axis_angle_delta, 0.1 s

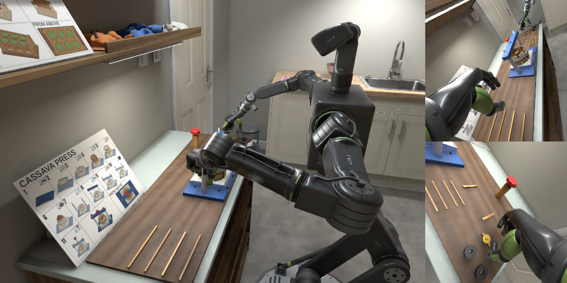R 468 -434 66, 0 1 -100, 87 50 1, 22, tips 17 21 106, 17 73 107, 6 44 75, -10 40 67, -22 39 60. L 391 332 238, 15 -21 -97, -56 79 -26, 35, tips 15 -22 124, 24 -72 125, 6 -72 125, -10 -40 66, -21 -39 60. Base. Camera 164 1076 699, 24 -88 -40, -96 -27 0

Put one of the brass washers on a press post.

right position: 0.1 0.0 -1.1; thumb: 0.0 0.0 0.0; index: 0.0 0.0 0.0; middle: 0.0 0.0 0.0; ring: 0.0 0.0 0.0; little: 0.0 0.0 0.0
left position: 0.0 0.0 0.0; rotation: -0.98 0.19 0.06 0.1; gripper: 3.6; thumb: 0.0 0.0 0.0; index: 0.0 -0.1 0.0; ring: 0.0 0.0 0.0; little: 0.1 0.0 -0.1
base: 0.0 0.0 0.0
